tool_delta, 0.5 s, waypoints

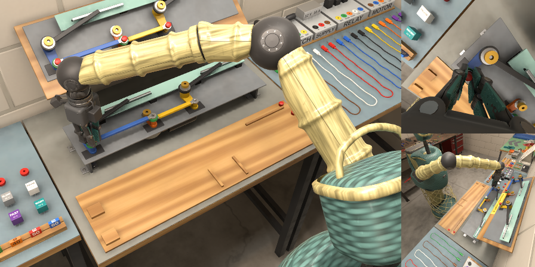R -283 977 846, 0 100 0, 46 0 89, 13. Camera 1120, 2 75 66, 100 -3 0

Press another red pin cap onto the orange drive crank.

R500500500500500500517
